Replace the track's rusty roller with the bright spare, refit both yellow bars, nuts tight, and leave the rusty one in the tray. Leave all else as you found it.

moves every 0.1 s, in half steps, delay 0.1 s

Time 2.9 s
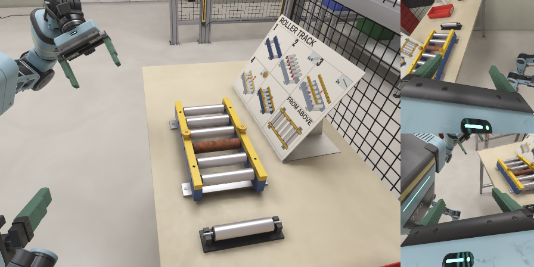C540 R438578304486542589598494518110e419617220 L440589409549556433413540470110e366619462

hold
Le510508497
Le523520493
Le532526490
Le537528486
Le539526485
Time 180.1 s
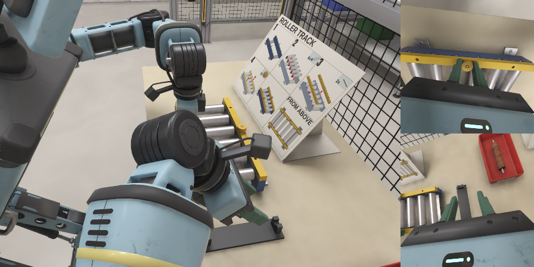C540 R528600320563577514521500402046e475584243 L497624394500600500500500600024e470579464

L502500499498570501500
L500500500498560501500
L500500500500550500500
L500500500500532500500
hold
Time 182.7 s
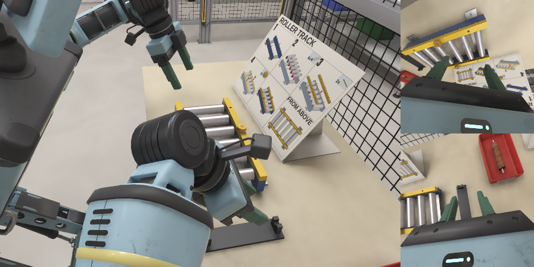C540 R528600320563577514521500402046e475584243 L494593420542591500528487595080e448569487

L499484517499494492500
hold
L500500500
hold
hold
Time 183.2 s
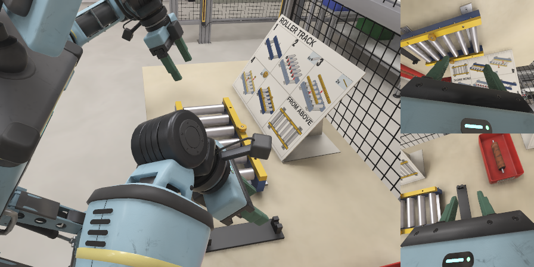C540 R528600320563577514521500402046e475584243 L494590423547588501523487596080e444568490

hold
hold
hold
hold
hold
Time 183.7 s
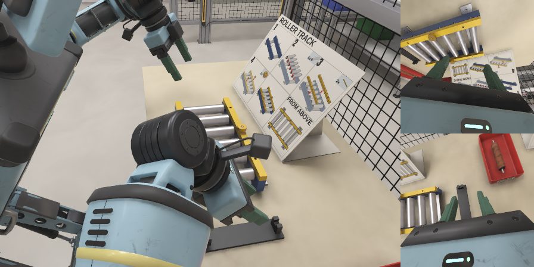C540 R528600320563577514521500402046e475584243 L494590423547588501523487596080e444568490

done
